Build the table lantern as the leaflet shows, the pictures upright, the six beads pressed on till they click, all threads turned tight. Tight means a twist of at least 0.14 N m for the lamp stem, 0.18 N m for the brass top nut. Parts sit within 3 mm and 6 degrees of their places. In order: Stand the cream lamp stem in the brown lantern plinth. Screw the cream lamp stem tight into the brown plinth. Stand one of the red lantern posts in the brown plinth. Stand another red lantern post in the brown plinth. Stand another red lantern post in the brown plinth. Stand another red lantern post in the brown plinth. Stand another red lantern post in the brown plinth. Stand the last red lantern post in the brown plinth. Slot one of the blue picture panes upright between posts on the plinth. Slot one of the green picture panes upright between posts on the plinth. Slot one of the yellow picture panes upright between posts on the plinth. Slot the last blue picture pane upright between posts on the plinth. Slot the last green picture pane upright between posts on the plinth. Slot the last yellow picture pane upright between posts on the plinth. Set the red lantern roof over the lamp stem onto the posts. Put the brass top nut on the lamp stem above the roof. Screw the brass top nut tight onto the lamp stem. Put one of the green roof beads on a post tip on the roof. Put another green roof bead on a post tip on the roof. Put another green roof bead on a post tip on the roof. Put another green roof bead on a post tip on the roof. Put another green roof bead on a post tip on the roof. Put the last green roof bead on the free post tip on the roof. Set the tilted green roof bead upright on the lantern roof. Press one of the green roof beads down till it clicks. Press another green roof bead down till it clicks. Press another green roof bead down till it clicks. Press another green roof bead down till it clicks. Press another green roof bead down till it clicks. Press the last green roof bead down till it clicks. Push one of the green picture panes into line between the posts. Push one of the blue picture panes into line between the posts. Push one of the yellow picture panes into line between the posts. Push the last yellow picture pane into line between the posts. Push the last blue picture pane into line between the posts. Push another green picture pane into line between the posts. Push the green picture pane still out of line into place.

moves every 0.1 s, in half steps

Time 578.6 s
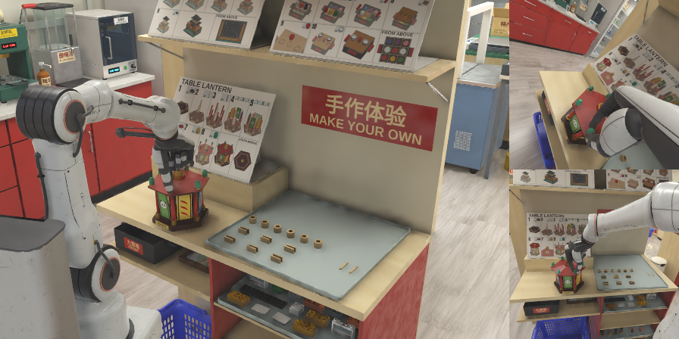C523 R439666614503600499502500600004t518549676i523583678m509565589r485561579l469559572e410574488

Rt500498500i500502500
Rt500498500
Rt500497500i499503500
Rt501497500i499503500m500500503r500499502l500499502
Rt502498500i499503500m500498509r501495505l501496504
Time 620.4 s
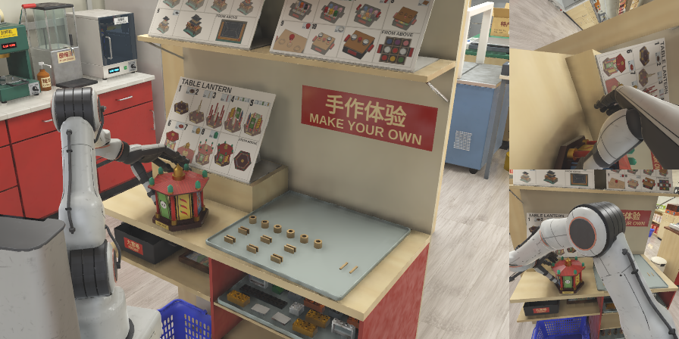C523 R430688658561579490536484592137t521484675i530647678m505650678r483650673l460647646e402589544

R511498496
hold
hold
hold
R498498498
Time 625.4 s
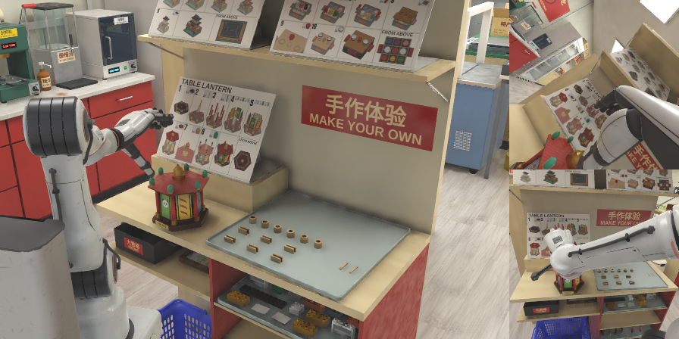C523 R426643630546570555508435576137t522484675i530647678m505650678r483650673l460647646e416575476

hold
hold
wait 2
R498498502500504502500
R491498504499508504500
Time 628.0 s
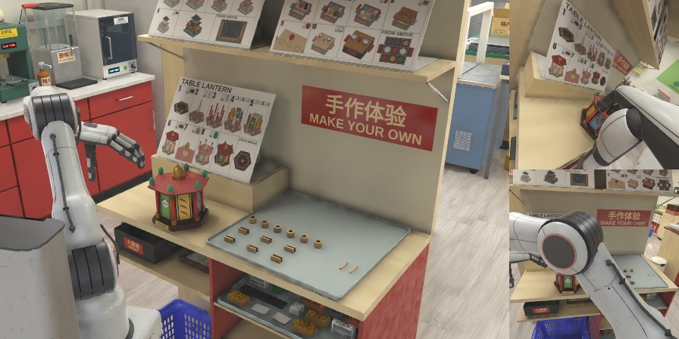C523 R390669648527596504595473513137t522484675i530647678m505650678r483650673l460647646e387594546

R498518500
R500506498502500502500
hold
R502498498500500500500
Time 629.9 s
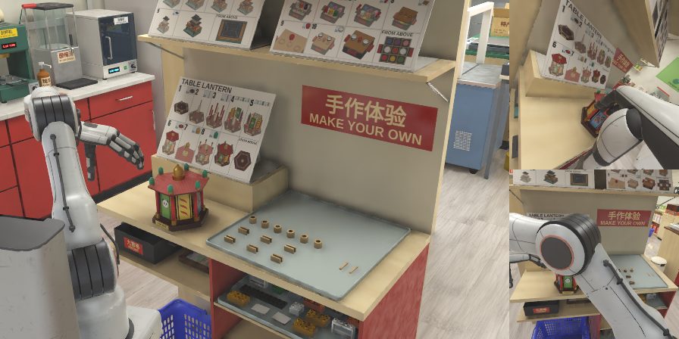C523 R390667648526597503596474512137t522484675i530647678m505650678r483650673l460647646e387594546

R531418486500490500500
R558428472500480500500
R582452463500472500500
R598476455500466502500
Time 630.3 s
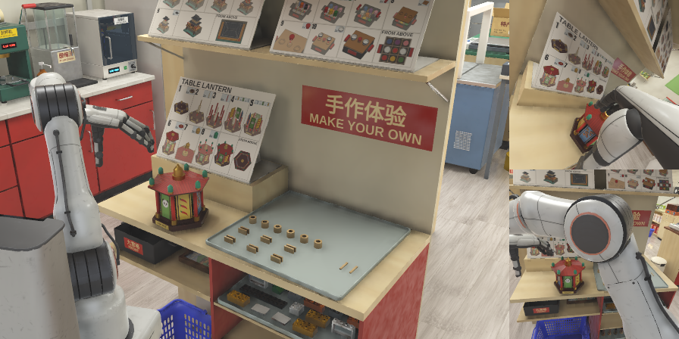C523 R402652643525597507593474526137t522484675i530647678m505650678r483650673l460647646e397583532

R601496452500466500500
R601504452502466500500
R603506452502466500500
R605504452500466500500
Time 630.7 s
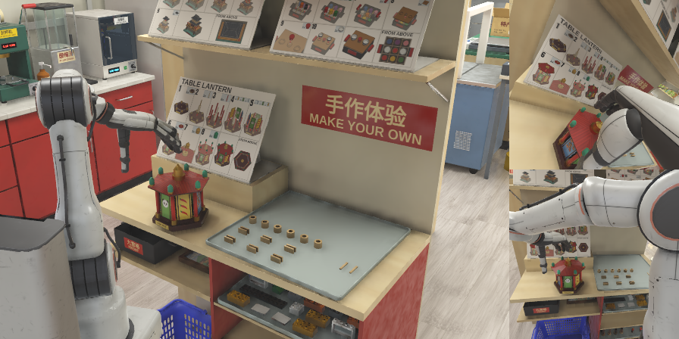C523 R424653634522597513582475551137t522484675i530647678m505650678r483650673l460647646e409574507

R602506456500466500500
R605506461502464500500
R604506467502466500500
R592504475502470498500
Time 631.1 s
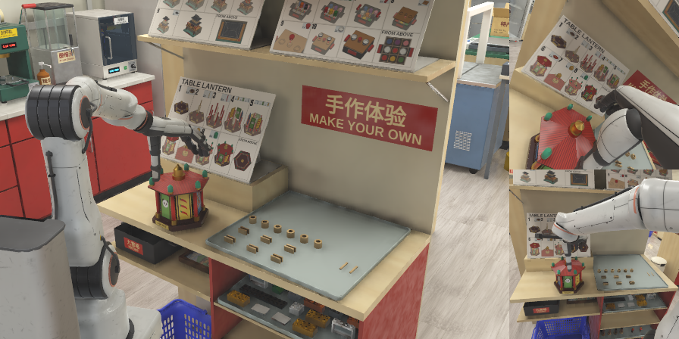C523 R446654626516597518565476572137t522484675i530647678m505650678r483650673l460647646e412574488

R579504482502474498500
R572504487500478500500
R560502493502482500500
R547500497502486498500
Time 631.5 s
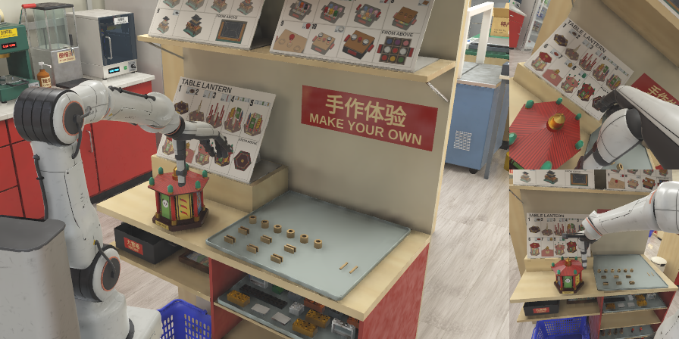C523 R461655624513597521551475582137t522484675i530647678m505650678r483650673l460647646e410574486

R540500495502488498500
R540500495500488500500
R542500496500488500500
R541502498502488500500
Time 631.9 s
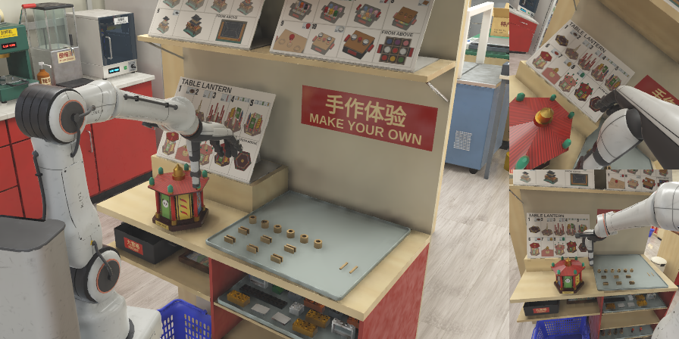C523 R469655623511597522543475587137t522484675i530647678m505650678r483650673l460647646e410574489

R541502500502488498500
R540500501500488498500
R540500501500486500500
R540502501502486500500
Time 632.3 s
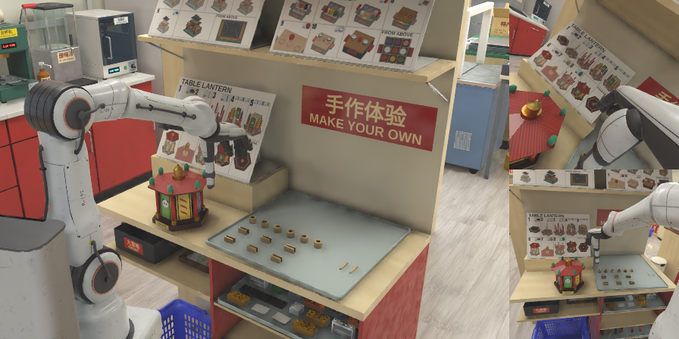C523 R479656624509597523534475591137t522484675i530647678m505650678r483650673l460647646e412573494

R542502502502486500500
R558502507500482500500
R577502510500476500500
R593504515502470500500
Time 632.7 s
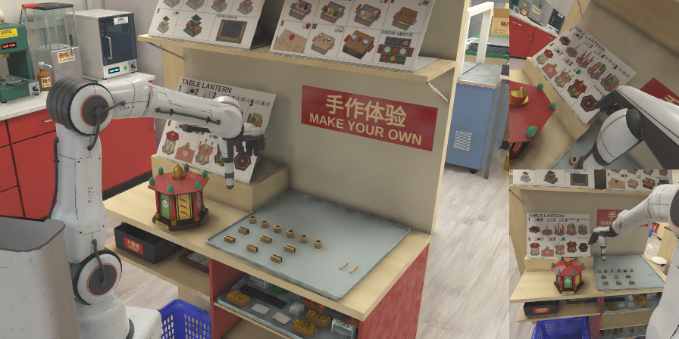C523 R491657625505597524520475595137t522484675i530647678m505650678r483650673l460647646e421574504

R600506521502466500500
R601506523502466500500
R598506522502470500500
R592504521502472498500
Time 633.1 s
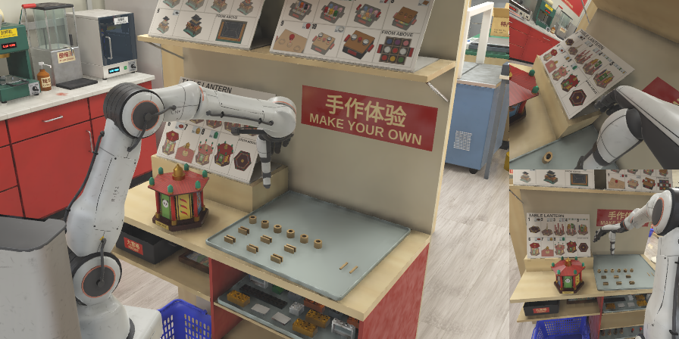C523 R513658631498597525495475597137t522484675i530647678m505650678r483650673l460647646e443582519

R580504519502474498500
R574506518502476500500
R568512517502480500500
R564532516502480500500
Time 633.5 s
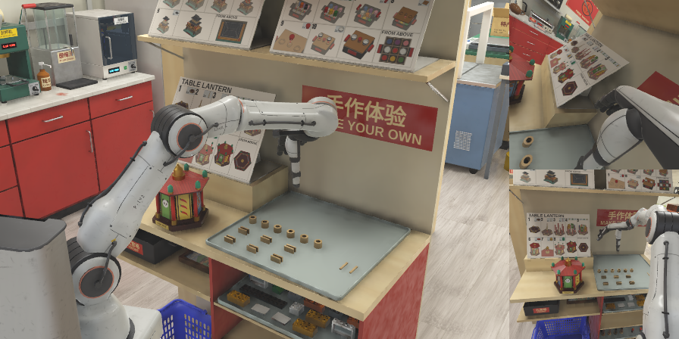C523 R530660635493597524476475594137t522484675i530647678m505650678r483650673l460647646e463598530

R550550514502484498500
R529550507500492498500
R508534501
R498518500
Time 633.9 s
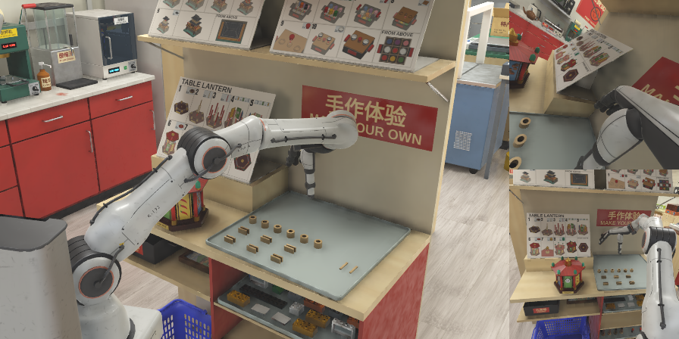C523 R538670637491597524468475591137t522484675i530647678m505650678r483650673l460647646e473611535

R498506500502500500500
hold
hold
hold
hold
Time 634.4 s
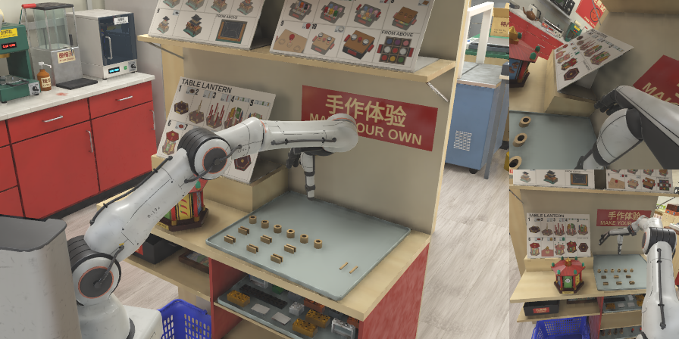C523 R538671637491597525468474591137t522484675i530647678m505650678r483650673l460647646e473612535

hold
R496498499
R494498499
hold
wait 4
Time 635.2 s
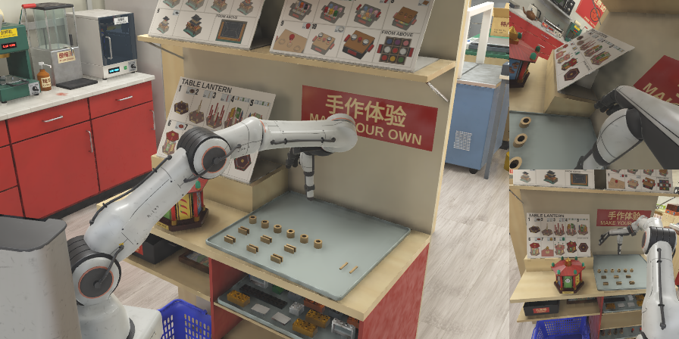C523 R537671637491597524468474591137t522484675i530647678m505650678r483650673l460647646e473611535

hold
R491494492
R481492480500502498500
R466492463
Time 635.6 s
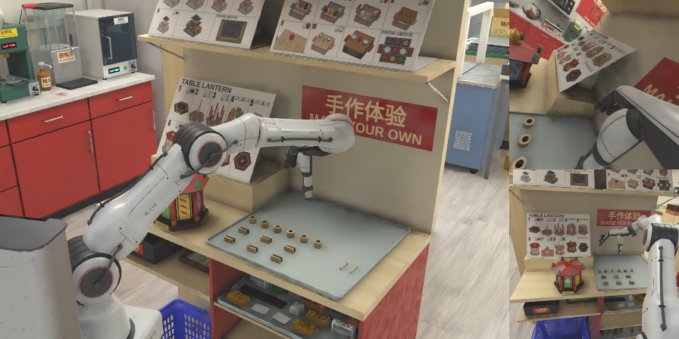C523 R535671634492597525469474591137t522484675i530647678m505650678r483650673l460647646e471608534

R453494448500504500500
R441496436498506500500
R436496429498506500500
R431498424500506502500
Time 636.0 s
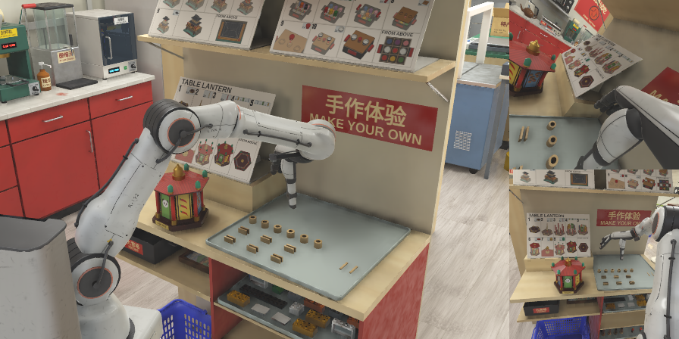C523 R522671620494596526473474593137t522484675i530647678m505650678r483650673l460647646e458591523

R433498424500506502500
R434498427498506502500
R432496426496504501500
R432496426498504502500
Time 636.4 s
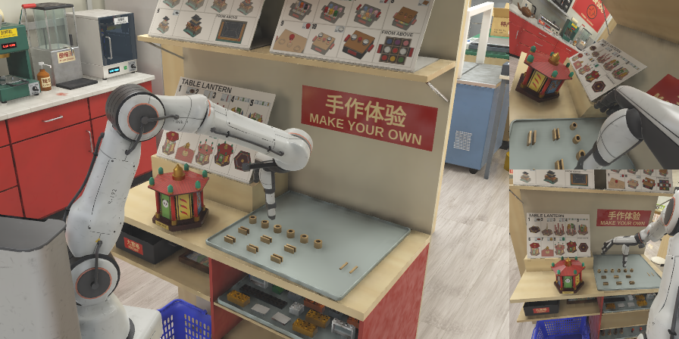C523 R508671604495596526478474594137t522484675i530647678m505650678r483650673l460647646e442580512

R434498427498504502500
R438498431498504502500
R446498441498504502500
R461500456497504504500
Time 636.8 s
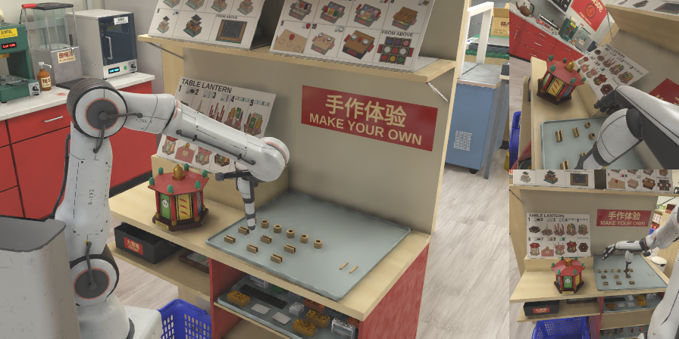C523 R495671590497596527482473595137t522484675i530647678m505650678r483650673l460647646e426575502

R477504473
R490502488
R497500495
hold
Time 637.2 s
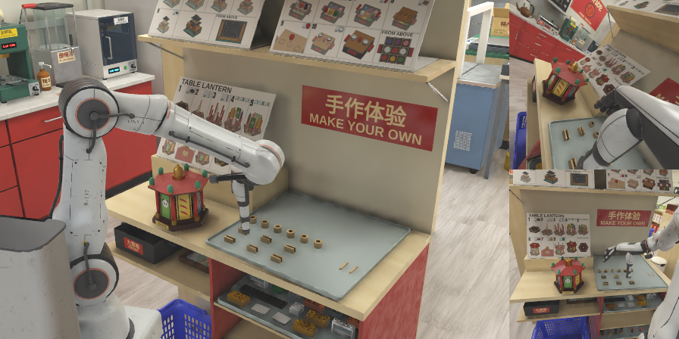C523 R493671587496597526483474595137t522484675i530647678m505650678r483650673l460647646e423574500

hold
hold
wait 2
R500500500
hold
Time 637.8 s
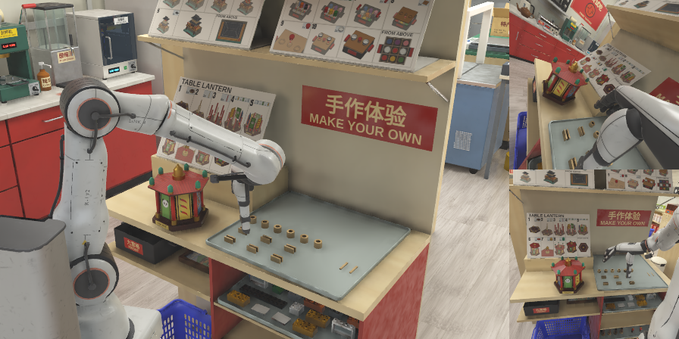C523 R493671587495597525483474595137t522484675i530647678m505650678r483650673l460647646e423574500

hold
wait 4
R500488500
R500480500
R498478500
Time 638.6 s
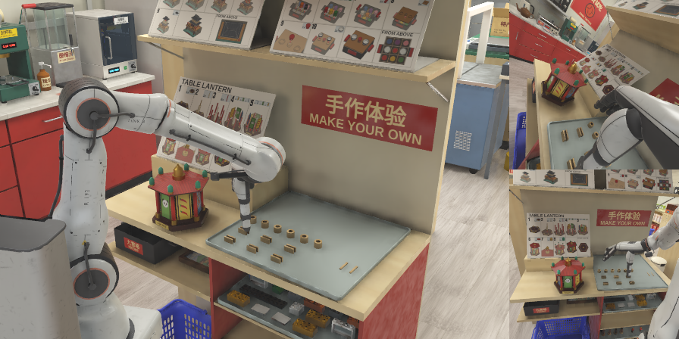C523 R493669588495597526483474595137t522484675i530647678m505650678r483650673l460647646e423574500

R498482498
R500488498
R500492500
hold
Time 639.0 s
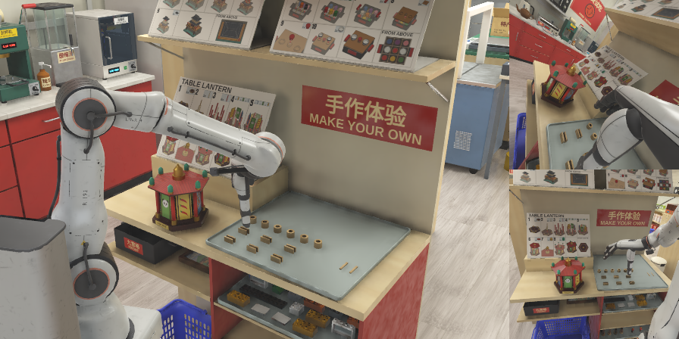C523 R493667587495597525483474595137t522484675i530647678m505650678r483650673l460647646e422574499

hold
hold
R497494504498502502500
R493492507495506505500
R485494514494512509500
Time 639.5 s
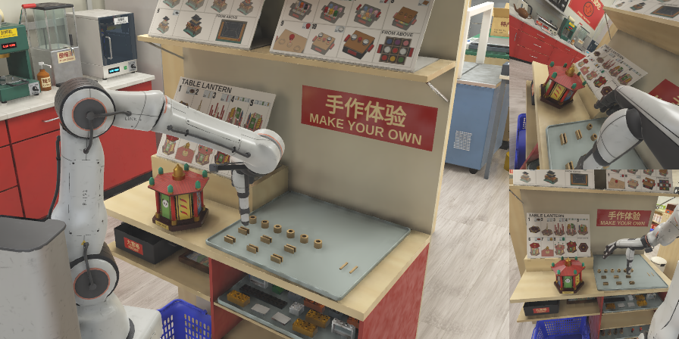C523 R492666588494597524485476596137t522484675i530647678m505650678r483650673l460647646e421574499

R480500521491518515500
R475504526486520518500
R472504529486522522500
R470504529486524522500
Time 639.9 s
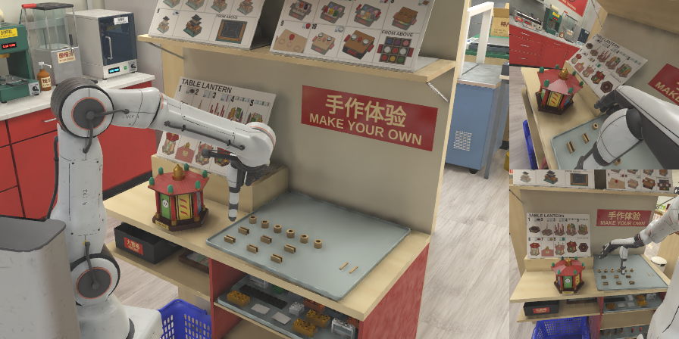C523 R487666593483597516503484599137t522484675i530647678m505650678r483650673l460647646e420574499

R472504527486524522500
R472504529488526522500
R472504529488526520500
R471504527486524520500
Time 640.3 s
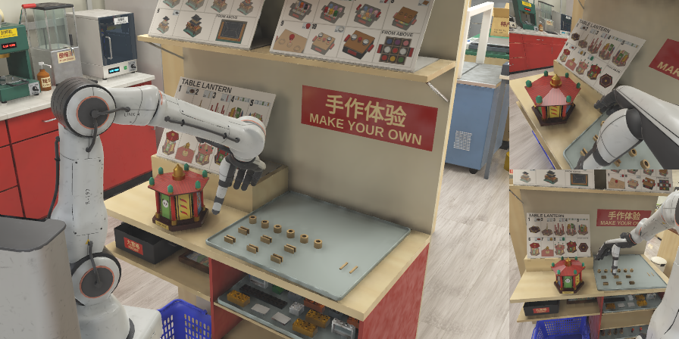C523 R480668600469595510524498597137t522484675i530647678m505650678r483650673l460647646e420574501

R471502527486524522500
R470504529488524522500
R472506529488524522500
R472506527486524522500
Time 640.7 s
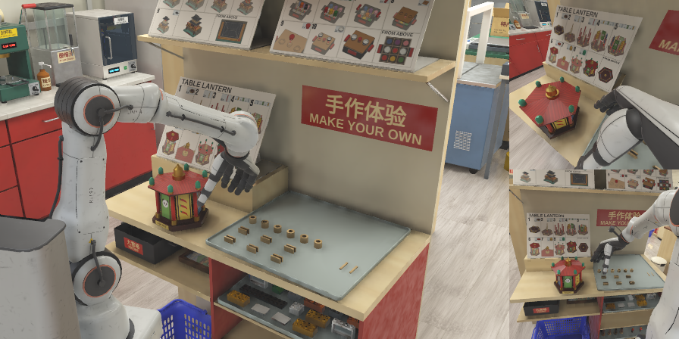C523 R473669606455589507540514590137t522484675i530647678m505650678r483650673l460647646e422574503

R473506525486524522500
R471506525486524520500
R471506527486526522500
R471504527486526522500
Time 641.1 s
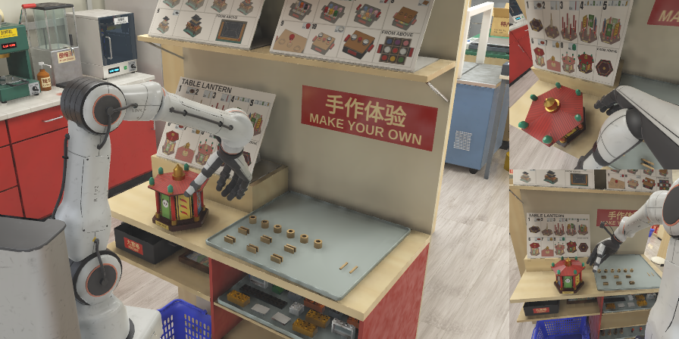C523 R466670612442581507553532579137t522484675i530647678m505650678r483650673l460647646e424575507

R473506525486524520500
R473504523488522520500
R476506522490520519500
R483508515492512513500
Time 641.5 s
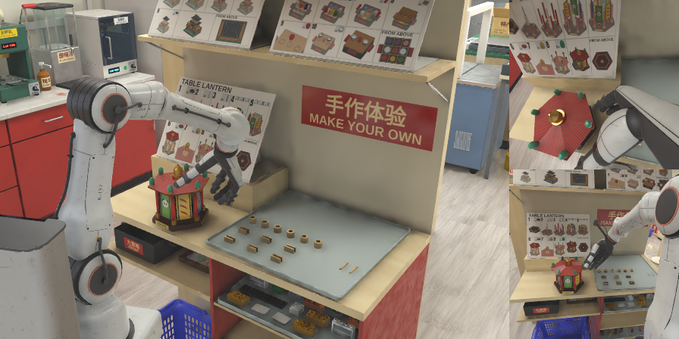C523 R459671618431572510559548565137t522484675i530647678m505650678r483650673l460647646e425576511

R490508510495506507500
R497508514493498503500
R500508522492488499500
R500508535489478496500
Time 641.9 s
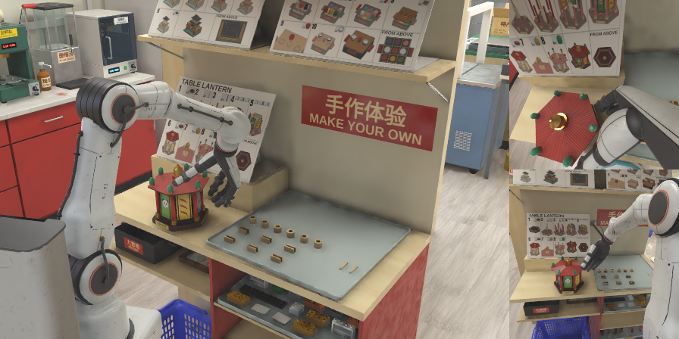C523 R458673622429570505557553563137t522484675i530647678m505650678r483650673l460647646e429577516

R500510543484474497500
R499508547480472496500
R498504544480472496500
R492496543482472497500
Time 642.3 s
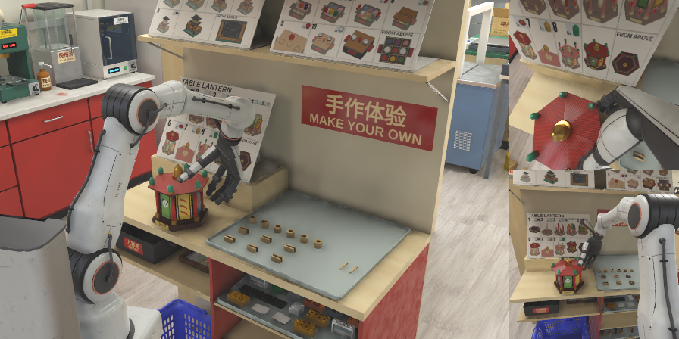C523 R458675630433571480546561565137t522484675i530647678m505649678r483650673l460647646e436585532

R488492543482470497500
R484490540482470497500
R482492533484472497500
R476492528484474497500
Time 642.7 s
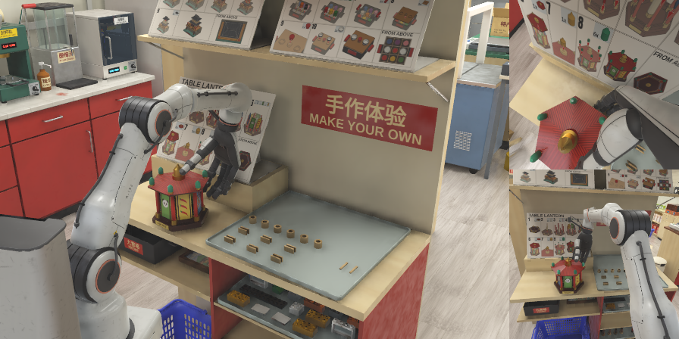C523 R456673638442569457533569565137t522484675i530647678m505650678r483650673l460647646e440597549

R476492522484474497500
R479494516486478499500
R486496510490486500500
R493496503496492501500
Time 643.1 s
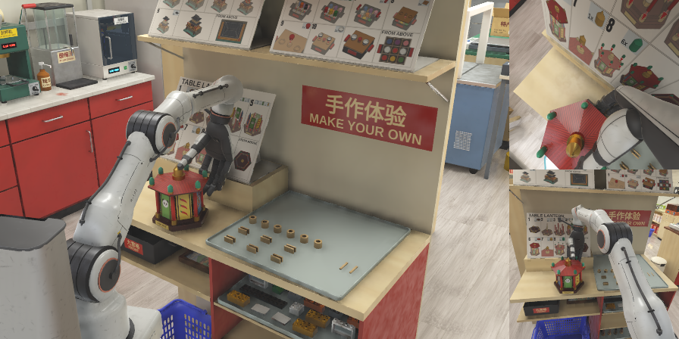C523 R452672641451565441525575561137t522484675i530647678m505650678r483650673l460647646e440608560

R496496499
hold
hold
hold
hold
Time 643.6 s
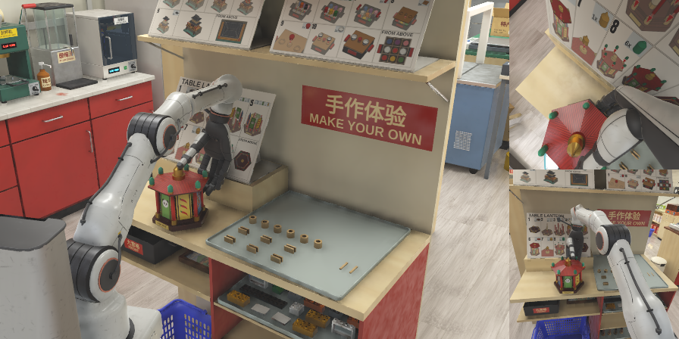C523 R451671641452564440524575561137t522484675i530647678m505650678r483650673l460647646e440609561

hold
hold
R501498496
hold
hold
R498498498
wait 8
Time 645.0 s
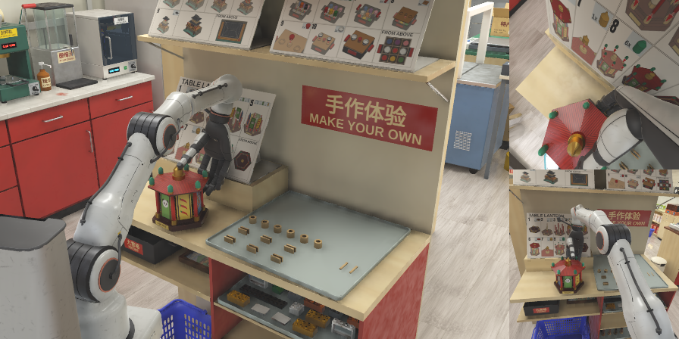C523 R451671641452564440524575561137t522484675i530647678m505650678r483650673l460647646e440609561

R495498493
R492498488
R492498488
R496500491
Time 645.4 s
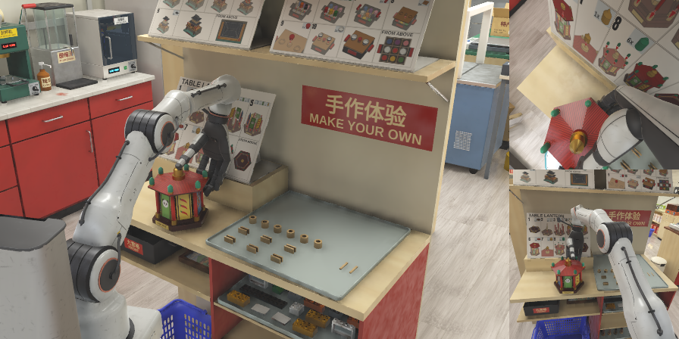C523 R450671640452564440524575561137t522484675i530647678m505650678r483650673l460647646e439607559

R496498491
R496498491
R493498493
R493498493
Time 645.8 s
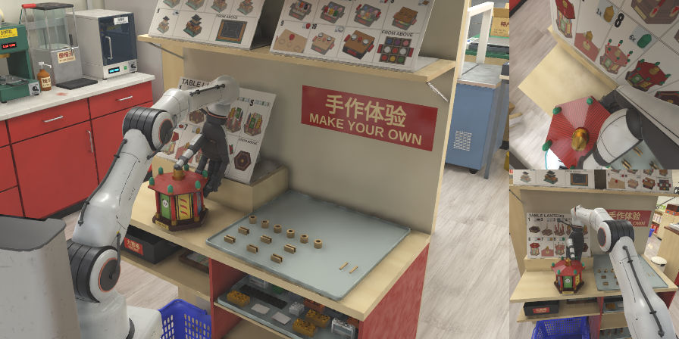C523 R449672638452564440524575562137t522484675i530647677m505650678r483650673l460647646e438605558

hold
hold
R499500496500500500500
Ri501501500
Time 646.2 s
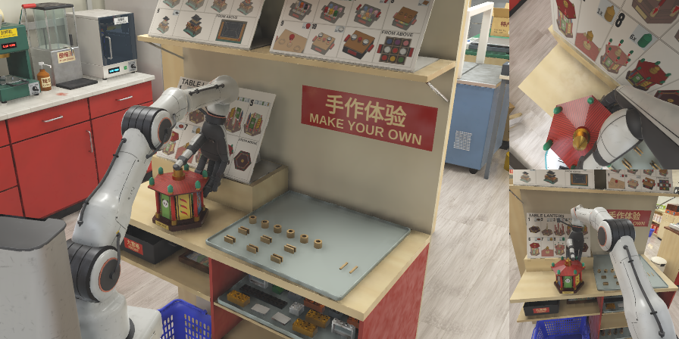C523 R449671638452564441524575562137t522484675i529648677m505650678r483650673l460647646e438604557

hold
hold
R502498500
R505498505
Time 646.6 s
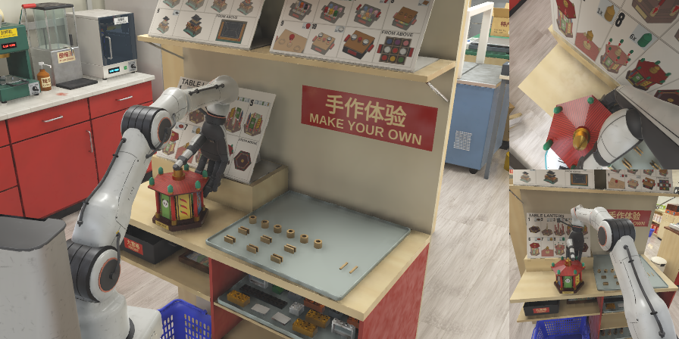C523 R449671638452564441524575562137t522484675i530650677m505650678r483650673l460647646e438604557

R509500508
R513500507500502500500
R518500501504508501500
R524500492510514502500
